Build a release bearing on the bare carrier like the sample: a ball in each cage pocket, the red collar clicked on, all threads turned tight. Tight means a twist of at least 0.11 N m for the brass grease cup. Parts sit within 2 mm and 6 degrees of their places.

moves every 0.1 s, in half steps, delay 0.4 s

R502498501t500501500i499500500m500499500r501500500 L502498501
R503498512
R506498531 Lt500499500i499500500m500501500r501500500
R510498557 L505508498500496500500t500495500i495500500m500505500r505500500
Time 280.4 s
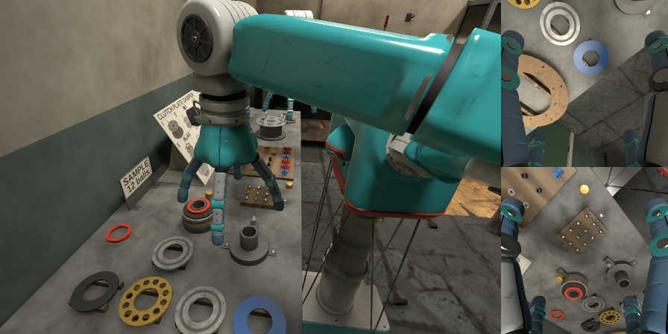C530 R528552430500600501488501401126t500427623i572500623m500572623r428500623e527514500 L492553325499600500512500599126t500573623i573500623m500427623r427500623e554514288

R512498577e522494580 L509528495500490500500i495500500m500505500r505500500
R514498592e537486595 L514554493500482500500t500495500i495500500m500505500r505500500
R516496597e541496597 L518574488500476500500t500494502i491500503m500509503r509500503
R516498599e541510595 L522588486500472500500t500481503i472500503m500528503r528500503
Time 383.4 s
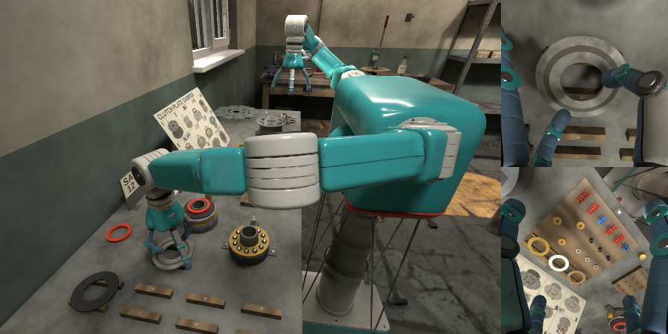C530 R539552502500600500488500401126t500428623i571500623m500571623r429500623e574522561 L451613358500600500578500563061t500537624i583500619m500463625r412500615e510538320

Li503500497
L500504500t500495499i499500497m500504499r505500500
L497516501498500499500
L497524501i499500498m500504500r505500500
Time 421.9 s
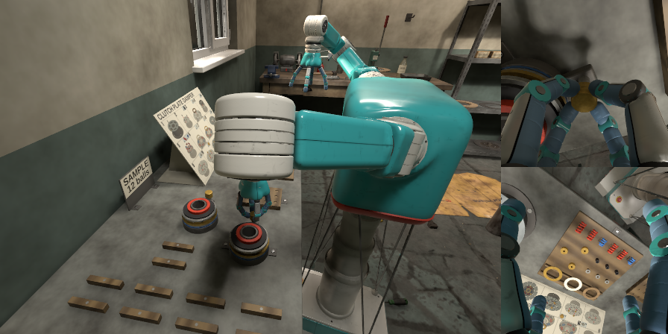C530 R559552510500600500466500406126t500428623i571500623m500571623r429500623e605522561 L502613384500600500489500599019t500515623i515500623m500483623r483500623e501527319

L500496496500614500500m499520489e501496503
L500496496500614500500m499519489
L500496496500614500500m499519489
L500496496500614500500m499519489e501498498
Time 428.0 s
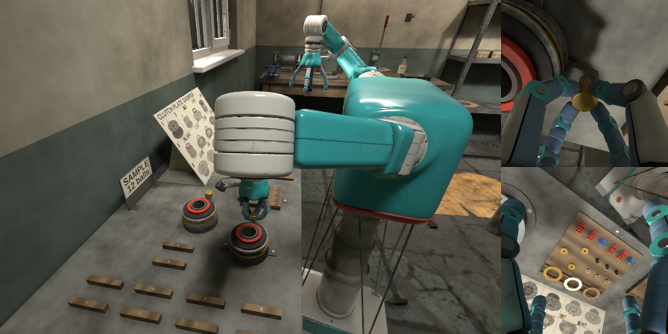C530 R559552510500600500466500406126t500428623i571500623m500571623r429500623e605522561 L502613384500600500423500564018t500515623i515500623m500484623r483500622e501526319

L502496496500616500500
L502496496500616500500e500498504
L502496496500616500500
L502496496500616500500
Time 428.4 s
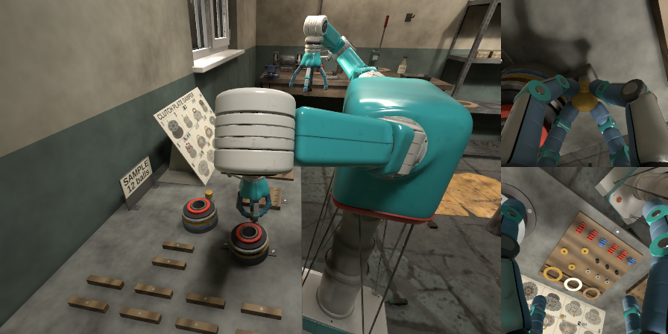C530 R559552511500600500466500406126t500428623i571500623m500571623r429500623e605522561 L502613384500600501497499600018t500515623i515500623m500484623r483500622e501525319

L502496496500616500500e501498498
L502496496500614500500
L500496496500614500500
L500496496500614500500e502496501
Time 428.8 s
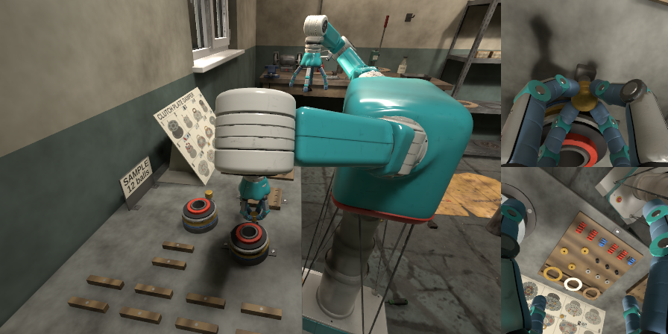C530 R559552510500600500466500406126t500428623i571500623m500571623r429500623e605522561 L502613384500600500566500575018t500515623i515500623m500484623r484500622e501526319

L499496497500616500500
L499496497500616500500
L499496497500614500500e500496500
L499496497502608501500
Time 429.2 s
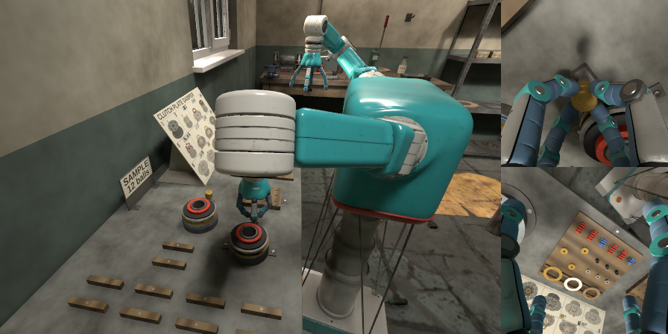C530 R559552510500600500466500406126t500428623i571500623m500571623r429500623e605522561 L502613384500600500600500499018t500515623i516500623m500484623r484500622e501526319

L499496497500568500500
L501496498500524500500
hold
hold
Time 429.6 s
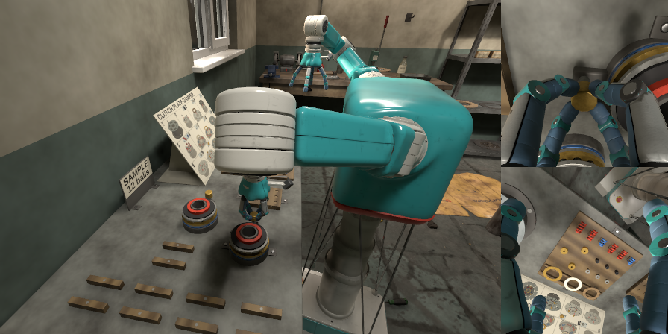C530 R559552510500600500466500406126t500428623i571500623m500571623r429500623e605522561 L502613384500600500565500424018t500515623i516500623m500483623r484500622e501525319

Lt500493497i490500496m500510496r509500496
Lt500501500i499500500m500501500r501500500
Lt500502500i501500500m500499500r499500500
Lt500503500i502500500m500498500r498500500
Li503500499m500497499r497500499
hold
Lt500501500r499500500
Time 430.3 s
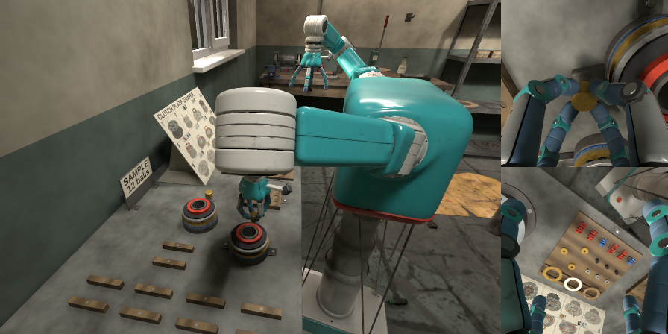C530 R559552510500600500466500406126t500428623i571500623m500571623r429500623e605522561 L502613384500600500539500408019t500515623i516500623m500483623r483500622e501525319

Lt500502500
L500494500500476500500i501500501r499500501
L500488500500430500500e503492503
L500488500499396502500t500501500
L502492501499386502500
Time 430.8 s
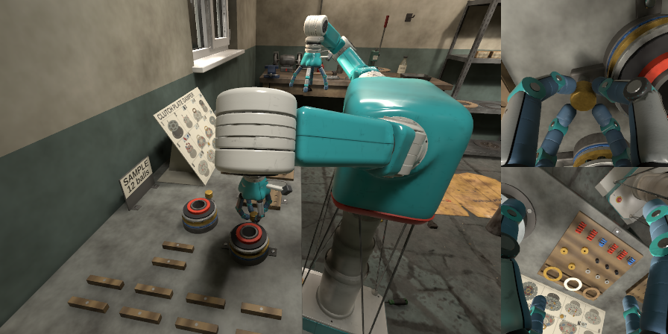C530 R559552510500600500466500406126t500428623i571500623m500571623r429500623e605522561 L502613383500600500539500408027t500519623i520500623m500479623r480500622e502525319

L503496499500386500500m500500501
L501498498500386500500e501500498
L500498500498384499500
L502498501498384499500
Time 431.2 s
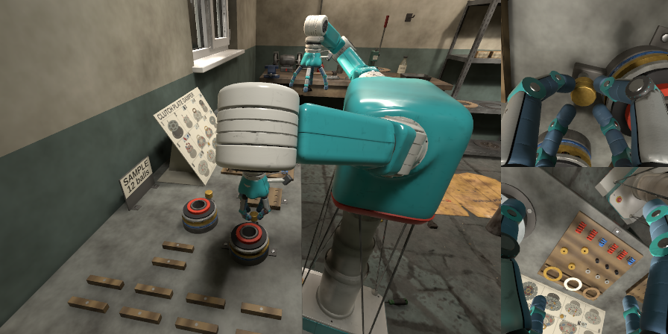C530 R559552510500600500466500406126t500428623i571500623m500571623r429500623e605522561 L502611383500600500575500434029t500521623i521500623m500479623r479500623e502524319

L503498499499384502500e500500500
L501498498499384502500
L500496500500386500500e501494503
L500498500500386500500
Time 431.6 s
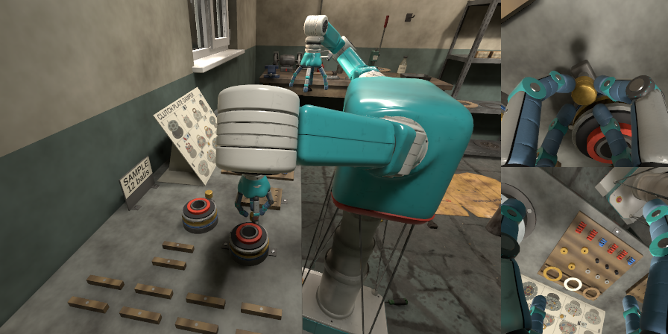C530 R559552510500600500466500406126t500428623i571500623m500571623r429500623e605522561 L502611384501600500597499524029t500521623i521500623m500479624r479500623e502524318

L502498501499384502500
L503498499500384500500
L501496498500386500500e501500503
L500496500498386499500
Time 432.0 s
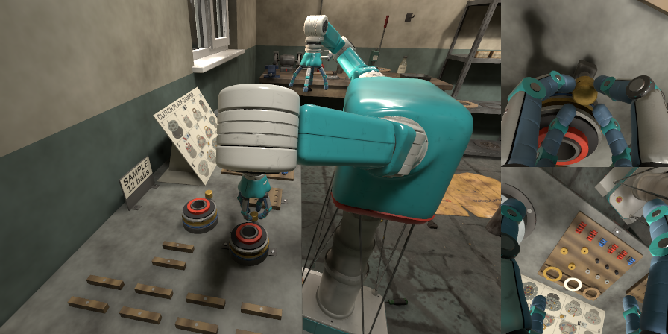C530 R559552510500600500466500406126t500428623i571500623m500571623r429500623e605522561 L502611383500600500546500589029t500521623i521500623m500479624r479500623e502524318

L502498501498386499500
L503498499499384502500e500498500
L501498498499384502500
L500498500500384500500
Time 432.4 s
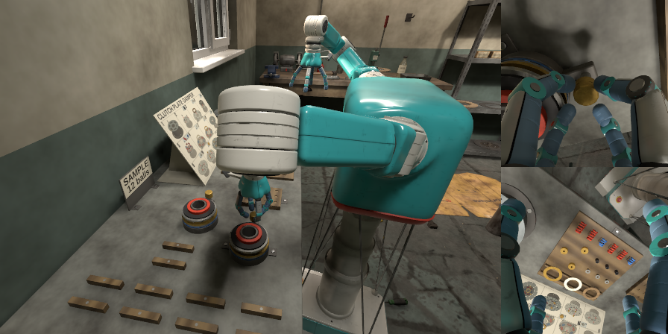C530 R559552510500600500466500406126t500428623i571500623m500571623r429500623e605522561 L502611383500600500463500593029t500521623i521500623m500479624r479500623e502525318

L500502500498386499500e497500501
L502506501498386499500
L502506501500410500500t500495500i494500500m500506500r505500500
L501502498500456500500
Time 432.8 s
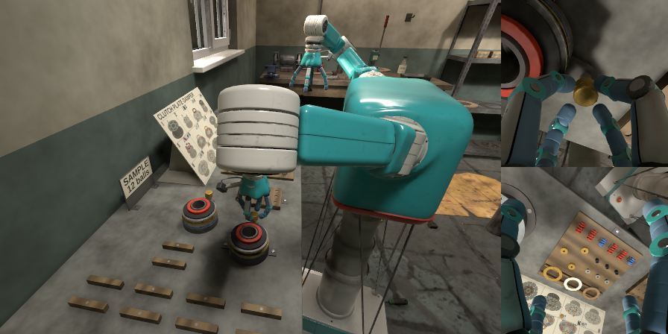C530 R559552510500600500466500406126t500428623i571500623m500571623r429500623e605522561 L502611383500600500409500542029t500521623i521500623m500479624r479500623e502524318

L501498498500488500500t500495500i494500499m500506499r505500500
Lt500497500i497500499m500502499r501500500
Lt500495497i491500496m500510495r509500496
Lt500491495i485500492m500516492r514500492
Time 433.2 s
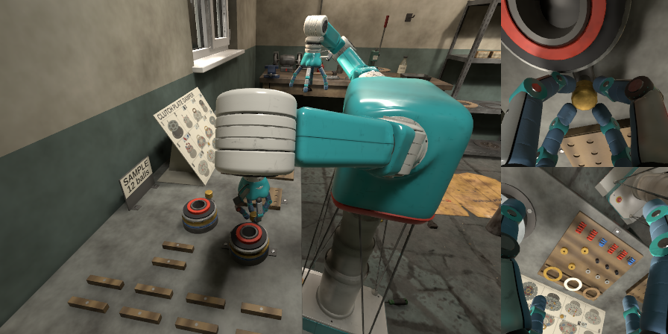C530 R559552510500600500466500406126t500428623i571500623m500571623r429500623e605522561 L502612383500600500407501463025t500519623i519500624m500481624r481500623e502525319

L502498501500526500500t500491495r515500492
L502498501500570500500r514500493e498494504
L501498498500604500500
L503498499502614501500
L503496499502614501500e501498503
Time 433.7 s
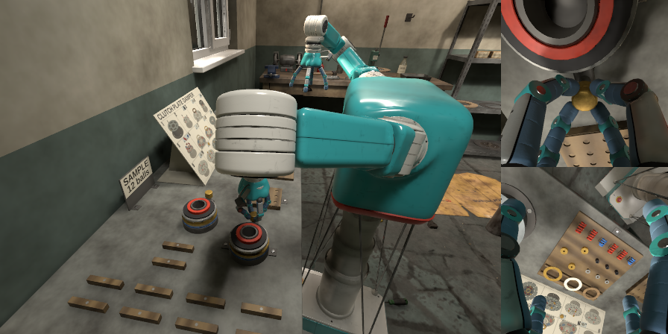C530 R559552510500600500466500406126t500428623i571500623m500571623r429500623e605522561 L502612383501600500408501461020t500516623i516500623m500483623r482500623e502526318

L503496499500616500500
L503498499500616500500t500490495i485500492m500516492r515500492
L503498499501614498500t500489494i483500491m500518491r517500491e500498500
L503496499501614498500t500490495i485500492m500516492r515500492
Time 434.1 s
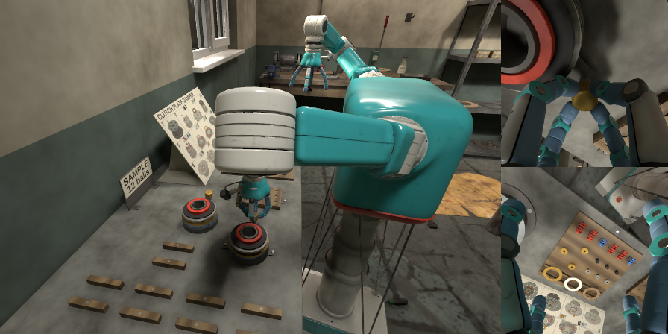C530 R559552510500600500466500406126t500428623i571500623m500571623r429500623e605522561 L502613383500600500401500515019t500516623i515500623m500483623r483500623e501525319

L503496499500616500500t500489494i483500491m500517491r517500491
L503496497502616501500t500487493i481500489m500519489r519500490e503496499
L503496497503616499500
L502496496501616498500
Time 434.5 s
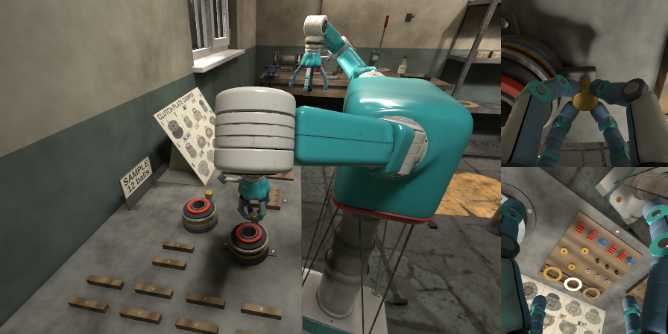C530 R559552510500600500466500406126t500428623i571500623m500571623r429500623e605522561 L502613384500600500456500590019t500516623i515500623m500484623r483500623e501525319

L502496496500614500500m500519490r518500490
L502496496500614500500e500498500
L502496496500616500500
L502496496500616500500e501494503
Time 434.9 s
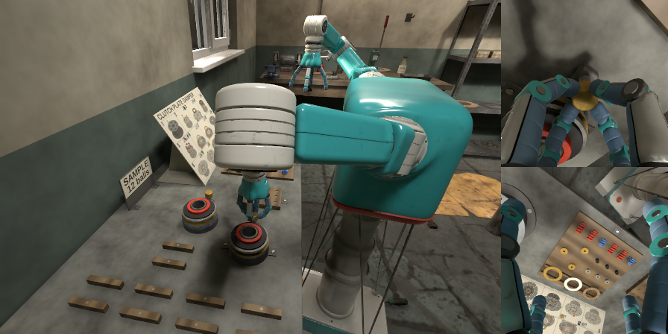C530 R559552510500600500466500406126t500428623i571500623m500571623r429500623e605522561 L502613384500600500529500596018t500516623i515500623m500484623r483500623e501525319

L502496496500614500500
L502496496500614500500
L500496496500614500500e501500498
L499496497500616500500
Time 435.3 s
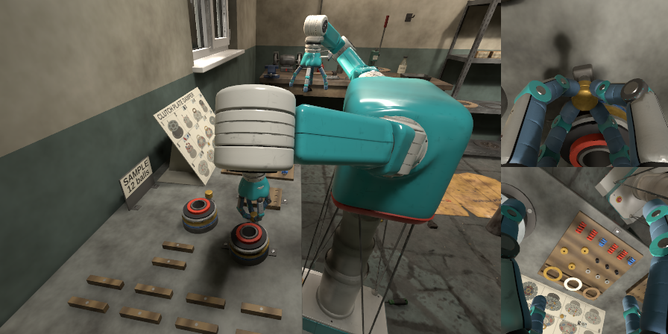C530 R559552510500600500466500406126t500428623i571500623m500571623r429500623e605522561 L502613384500600500591500540018t500516623i515500623m500484623r484500622e501525319

L499496497500616500500e501494503
L499496497500590500500
L499496497500544500500
L499496497500512500500
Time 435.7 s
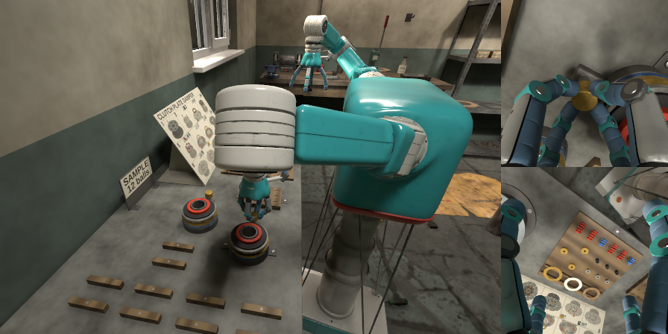C530 R559552510500600500466500406126t500428623i571500623m500571623r429500623e605522561 L502613384500600500586500448018t500515622i515500623m500484623r484500622e501525319

hold
hold
Lt500494497i490500495m500510495r510500496
Lt500499500i499500500m500501500r501500500
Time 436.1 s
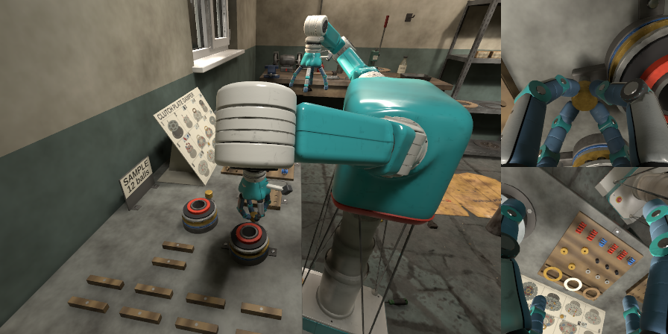C530 R559552510500600500466500406126t500428623i571500623m500571623r429500623e605523561 L502613384500600500539500408018t500515622i515500623m500484623r483500622e502524320

Lt500502500i501500500m500499500r499500500
Lt500503500i502500500m500498500r497500500
Lt500503499i502500499m500497499r497500499
Lt500502500
Li501500499r499500500
hold
L502494501500474500500
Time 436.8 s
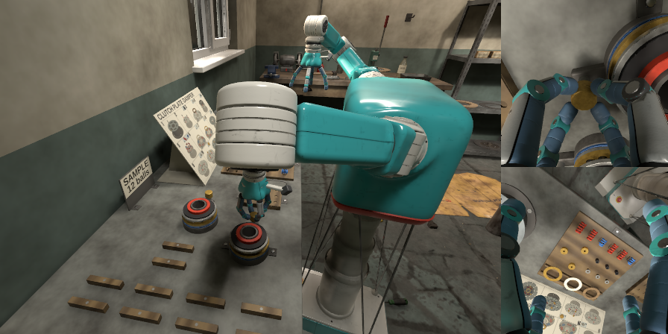C530 R559552510500600500466500406126t500428623i571500623m500571623r429500623e605523561 L502613383500600500539500408022t500517623i517500624m500482624r482500623e502524319

L502488501500428500500i502500500
L503488499500398500500t500501500e503496497
L501492498499388502500r499500500e501494503
L500496500497384501500e498496504
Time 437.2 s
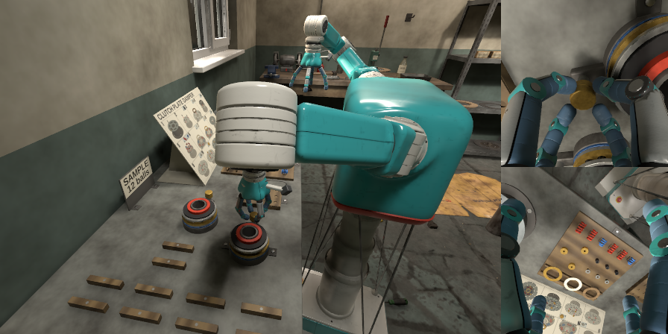C530 R559552510500600500466500406126t500428623i571500623m500571623r429500623e605523561 L502613383500600500539500408027t500520623i519500623m500479623r480500623e502524319

L502498501498384499500
L502498501500384500500
L501498498500384500500t500501500e501500498
L501498498500386500500
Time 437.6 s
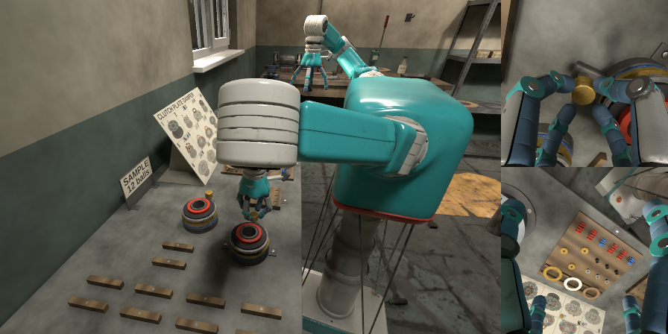C530 R559552510500600500466500406126t500428623i571500623m500571623r429500623e605522561 L502611383500600500587500451028t500520623i521500623m500479623r480500623e502523319

L502498501499386502500
L502498501499384502500e499498502
L500496500500384500500
L500496500500386500500
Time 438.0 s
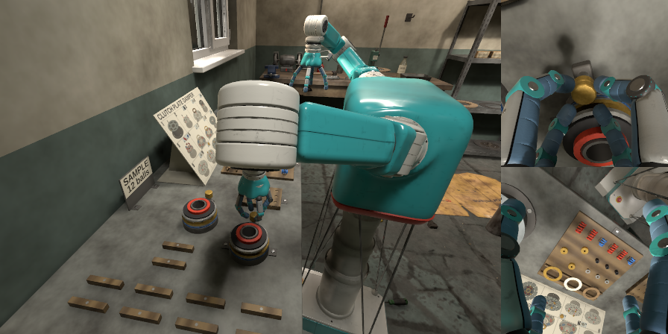C530 R559552510500600500466500406126t500428623i571500623m500571623r429500623e605522561 L502611383501600500594499534028t500521623i521500623m500479623r479500623e502524319

L503498499498386499500e499498502
L503498499498384499500
L502498501499384502500
L501498498499386502500e500498504
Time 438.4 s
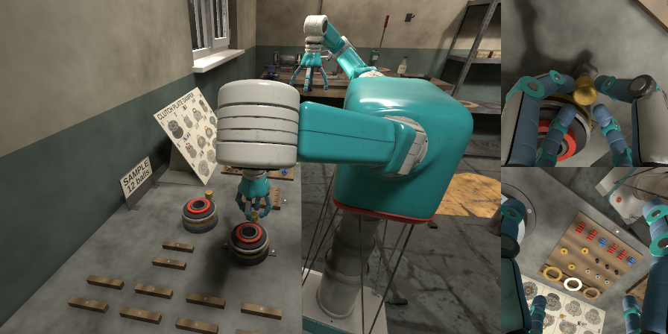C530 R559552510500600500466500406126t500428623i571500623m500571623r429500623e605522561 L502611383500600500525500597029t500521623i521500623m500479623r479500623e502523319

L501498498500386500500
L500496500498384499500
L500498500498384499500
L502502501499384502500e498498505
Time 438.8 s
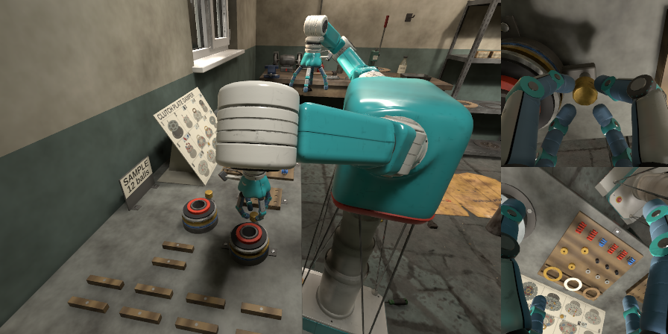C530 R559552510500600500466500406126t500428623i571500623m500571623r429500623e605522561 L502611383500600500444500583029t500521623i521500623m500479623r479500623e502524319

L503506499499386502500
L502506501500412500500t500496500i496500500m500504500r504500500
L500502500500456500500
Lt500496500m500504500r504500500
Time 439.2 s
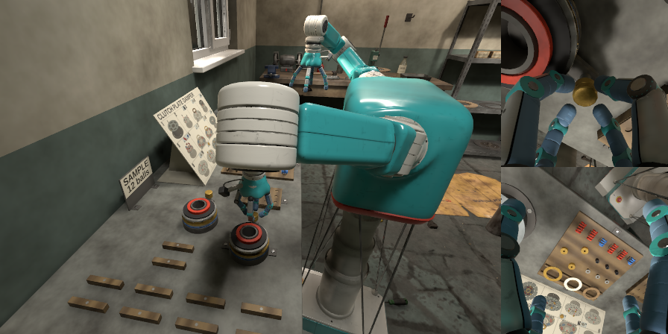C530 R559552510500600500466500406126t500428623i571500623m500571623r429500623e605522561 L502611383501600500402501522029t500521623i521500623m500479623r479500623e502524319

Lt500496500i496500500m500505500r504500500
L503498499500500500500t500496500i496500500m500499500r505500500
Lt500501500i498500500m500499500r499500500
Lt500496498i494500497m500509496r507500496
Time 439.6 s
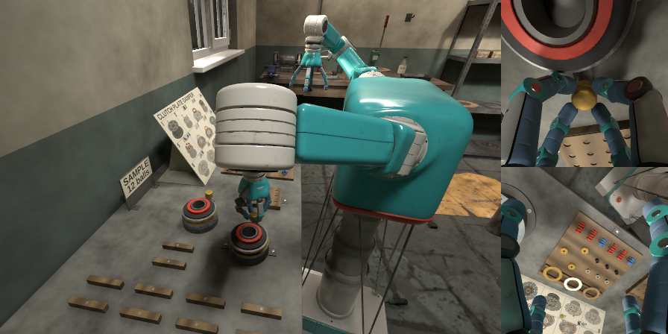C530 R559552510500600500466500406126t500428623i571500623m500571623r429500623e605522561 L502613384500600500408500462024t500519623i519500623m500481623r481500623e502524319

Lt500490495i487500493m500516493r515500492
Lt500486493i482500490m500520490r520500489
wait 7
L503498499500544500500
L503498499500588500500e499496502
L503498499500606500500
L503498499500608500500
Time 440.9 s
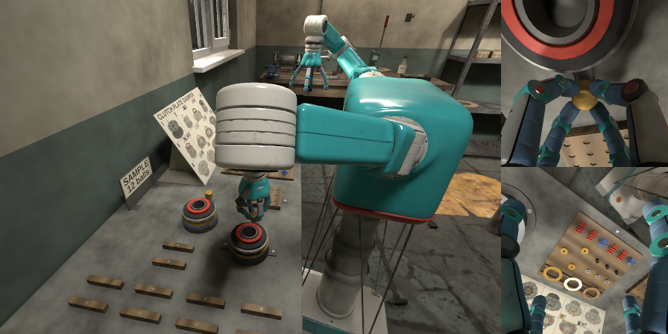C530 R559552510500600500466500406126t500428623i571500623m500571623r429500623e605522561 L502613384500600500408500461018t500516623i515500622m500484623r484500622e502524319

L503498497501608498500e501498498
L503498497501606498500
L503498497500606500500
L503498497502608501500e501498503
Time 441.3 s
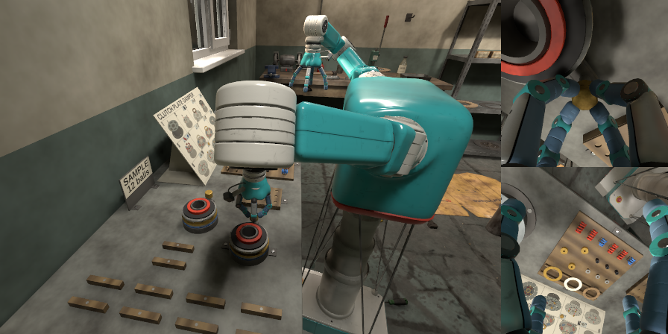C530 R559552510500600500466500406126t500428623i571500623m500571623r429500623e605522561 L502613384500600500401500512018t500516623i515500622m500484623r484500622e501524320

L503498497500608500500
L503498497500608500500
L503498497501608498500
L503498497501606498500e500498500
